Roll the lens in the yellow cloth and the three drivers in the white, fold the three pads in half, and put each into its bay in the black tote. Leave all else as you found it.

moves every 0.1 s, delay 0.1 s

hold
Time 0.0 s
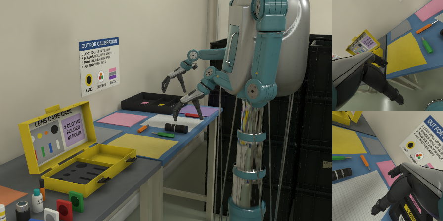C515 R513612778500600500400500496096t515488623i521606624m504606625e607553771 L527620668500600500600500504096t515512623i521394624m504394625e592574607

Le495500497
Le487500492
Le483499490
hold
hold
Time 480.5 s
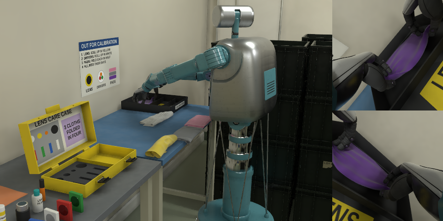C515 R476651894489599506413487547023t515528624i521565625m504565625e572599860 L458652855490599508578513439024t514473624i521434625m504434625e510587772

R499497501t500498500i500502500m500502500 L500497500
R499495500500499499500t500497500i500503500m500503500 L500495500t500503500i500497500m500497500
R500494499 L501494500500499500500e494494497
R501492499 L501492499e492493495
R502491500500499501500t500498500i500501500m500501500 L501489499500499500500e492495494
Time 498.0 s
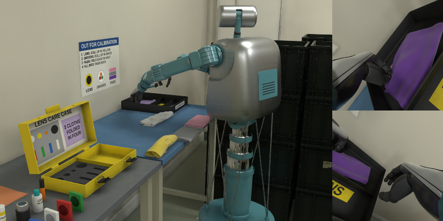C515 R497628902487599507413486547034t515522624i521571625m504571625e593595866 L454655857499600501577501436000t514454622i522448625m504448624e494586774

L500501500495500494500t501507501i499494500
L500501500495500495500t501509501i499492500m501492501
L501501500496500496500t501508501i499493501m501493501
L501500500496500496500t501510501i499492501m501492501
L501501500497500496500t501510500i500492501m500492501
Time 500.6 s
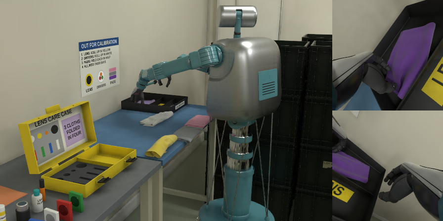C515 R497628902487599507413486547034t515522624i521571625m504571625e593595866 L457654855511599491577486437040t515481624i521427625m504426625e496584778

Re494506489 Lt501490499i500504500m500503500
Re493507487
Re493506487 Lm500503500
Lt500499500
Lt499501501
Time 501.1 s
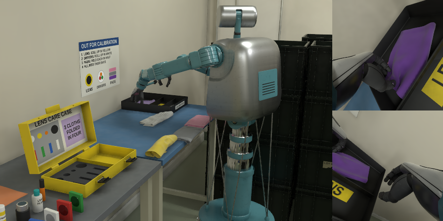C515 R497628903487599507413486547034t515522624i521571625m504571625e590598862 L457654855511599491577486437028t516473623i521431625m504429625e495584778

Lm500501500
hold
Lt500501500
Lm500501500
L500500500500500501500
L499498500501500501500
L499495500502500502500t500501500
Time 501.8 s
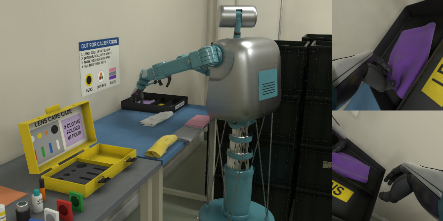C515 R497628903487599507413486548034t515522624i521571625m504571625e590598861 L457654855510599491577486437028t515474624i521431625m504431625e495584777

L499493501503501503500t500503500i500498500m500498500
L500493501503501504500t500504500i500497500m500497500
L500494501503501504500t500504500m500496500e493495492
L500494501503501504500t500501500i500500501m500500501
L501495500503501504500i500501500
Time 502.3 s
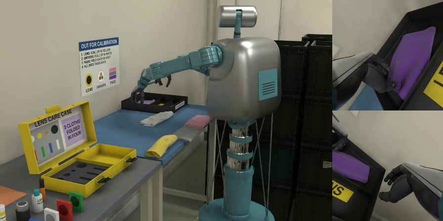C515 R497628903487599507413486548034t515522624i521571625m504571625e590598861 L456650855504600496576494436035t515478624i521428625m504428625e492583773

L503497500504501504500t500496500i500505500m500504500
L504497500504500504500m500504500
L505497500504500504500t500496501i500505500m500506500
L504498500504501505500t500497500i500505500m500505500
L504499500503501504500t500496500i500505500m500506500
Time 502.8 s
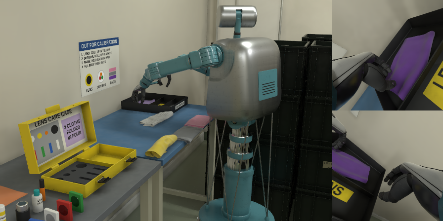C515 R497628903487599507413486548034t515522624i521571625m504571625e590598861 L458648856496600503576505435025t515474624i521434625m504434626e489583768

L503499500502500503500t500495500i500505500
L502499500502500502500m500503500
Lt500496500
Lt500498499i500503499m500502499
Lt500494498i500505499m500503499
